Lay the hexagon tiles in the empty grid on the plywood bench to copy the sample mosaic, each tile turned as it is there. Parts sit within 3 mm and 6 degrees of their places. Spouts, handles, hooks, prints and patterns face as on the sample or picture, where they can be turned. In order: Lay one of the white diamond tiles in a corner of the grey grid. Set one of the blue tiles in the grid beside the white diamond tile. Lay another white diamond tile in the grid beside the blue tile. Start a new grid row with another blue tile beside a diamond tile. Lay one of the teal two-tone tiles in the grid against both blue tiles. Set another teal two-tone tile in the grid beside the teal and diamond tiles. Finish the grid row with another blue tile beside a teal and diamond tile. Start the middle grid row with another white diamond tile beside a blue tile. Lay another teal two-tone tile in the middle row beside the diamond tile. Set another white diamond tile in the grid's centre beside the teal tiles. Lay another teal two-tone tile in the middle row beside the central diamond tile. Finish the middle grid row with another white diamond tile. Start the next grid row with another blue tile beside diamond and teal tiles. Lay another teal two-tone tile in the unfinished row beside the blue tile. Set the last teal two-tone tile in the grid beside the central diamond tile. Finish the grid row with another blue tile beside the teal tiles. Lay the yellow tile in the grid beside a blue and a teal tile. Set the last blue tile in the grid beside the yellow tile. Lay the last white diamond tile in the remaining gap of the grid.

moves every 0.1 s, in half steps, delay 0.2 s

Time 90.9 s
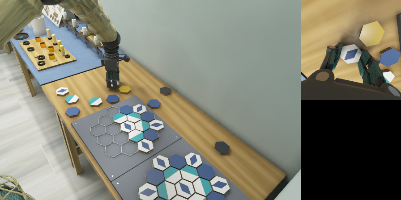C539 R463661483500600500494500400055e442526393

R509472431500514500500e500456447
R511480410500514500500e502454438
R512486399500514500500e502454433
R513492393500516500500e502458431
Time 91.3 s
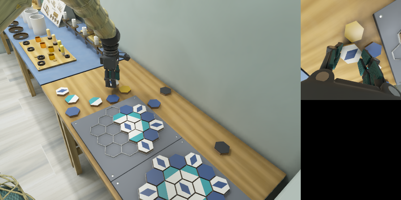C539 R464654469500600500484500401055e442517381

R515498391497516501500e502462431
R513500393497516501500e501468435
R511504403499516502500
R510508419500514500500
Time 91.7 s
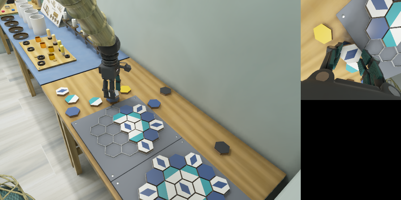C539 R467653445500600500472500404055e442508366

R507512444498512499500
R504510466497508501500
R503506485497504501500
R501502496
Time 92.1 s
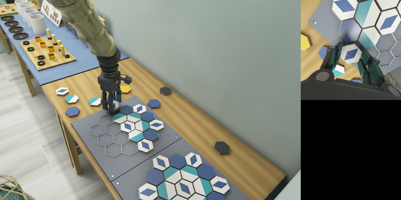C539 R468656431500600500463500407055e442505359

hold
hold
hold
R501508498
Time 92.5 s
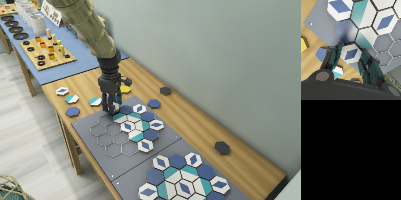C539 R468656431500600500463500407055e442505360

R502516497
R501518498
R500514500
R500508500e504506505
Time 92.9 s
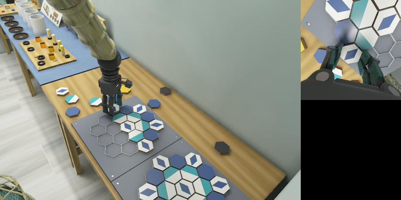C539 R469659430500600500463500407055e442507361

R500504500500502500509e503504502
Re502502501
hold
R497500501
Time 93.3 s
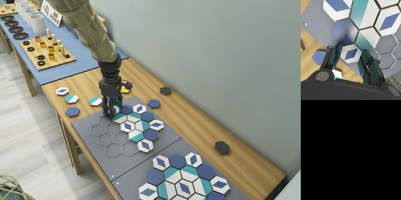C539 R469660430500600500462500408064e443507362

hold
hold
R500500500
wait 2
R497488501500498500500
R494476501500496500500
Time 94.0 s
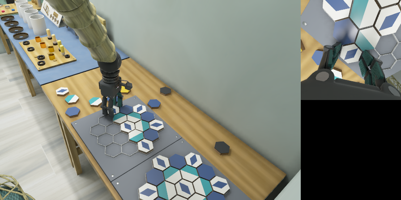C539 R469660430500600500462500408064e443507362

R483470500500488500500e492484480
R470472498498478499500e490484479
R452480499500472500500e489482485
R440488500500468500500e487484491
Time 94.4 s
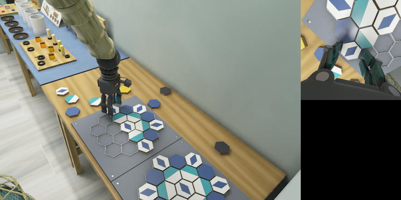C539 R466655430500600500468500405064e441504358

R432492499500466500500e483484496
R426498498500468500500e483486500
R425500499500468500500
R425502499500468500500
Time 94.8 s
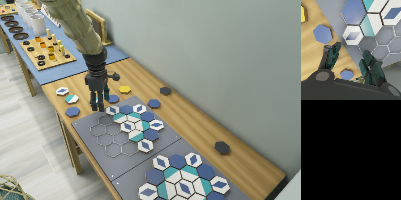C539 R453653430501600500493500400064e437500357

R424506501499468502500
R428508499499468502500e491496513
R435512499502468501500e495502514
R445518499502468501500
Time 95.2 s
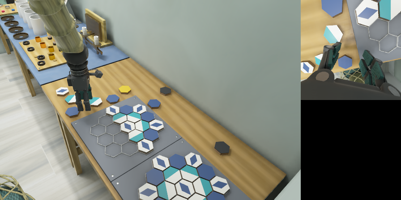C539 R436654430501600499517499402064e433498361

R461520500499474502500
R476518500499482502500
R490510500
hold
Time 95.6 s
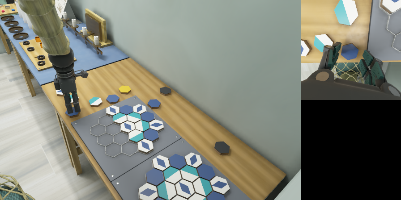C539 R425658430500600500538500408064e432499365

hold
R500512500
R499524497
R501526498
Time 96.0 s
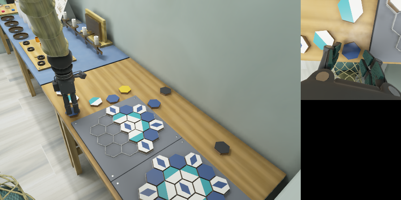C539 R425659430500600500540500408064e432500367

R500518500500500500497
R500510500
R500506500
hold
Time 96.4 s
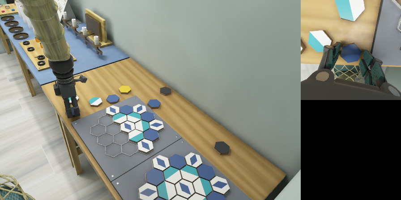C539 R425664429500600500540500408060e432502371

hold
R500500500501500498492
hold
hold
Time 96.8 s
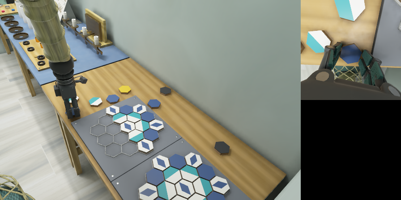C539 R425664429500600500540500408058e432501371

hold
R501482498e509496477
R503464495e510490458
R516458487500498500500e513486443
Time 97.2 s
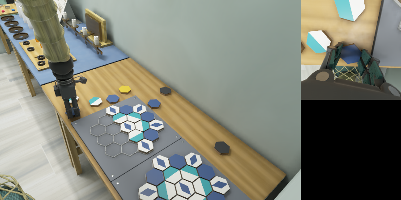C539 R425664429500600500540500408055e432501369

R533464477500494500500
R551472465500492500500
R565482452500492500500
R574488446500492500500e544514416
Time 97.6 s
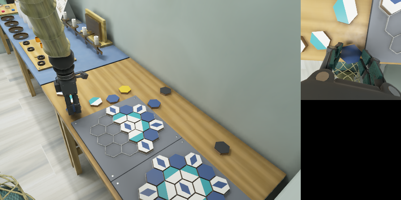C539 R430656426500600501543500410055e436499355

R580492444498492499500e543518413
R581496442498492499500e535520417
R580498444498492499500e531522420
R580498444498494499500e529522423
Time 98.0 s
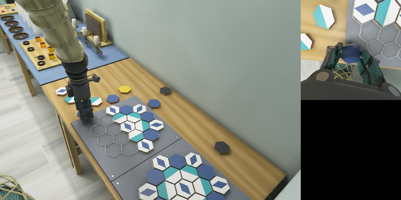C539 R447653413500600500548500412055e445503336

R581498442498494499500e525522422
R581498442498492499500e522524423
R581498442500492500500e519526426
R581500442501492498500e517528429
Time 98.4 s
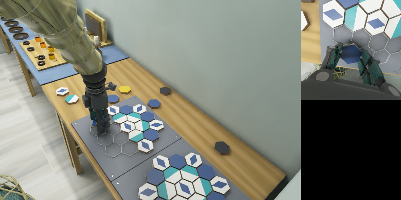C539 R464653401500600500553500415055e452509317

R579502442499492497500e514528434
R571504450498492499500e512528447
R557508459498492499500e512526462
R541510472e509520477
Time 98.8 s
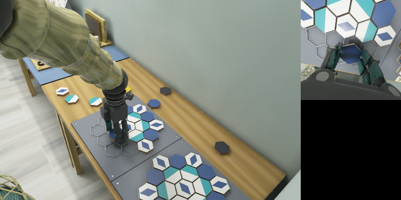C539 R482654388499600501558501419055e455516302

R527510482498496499500e507512490
Re504506498
R503500499
R499498502499500497500
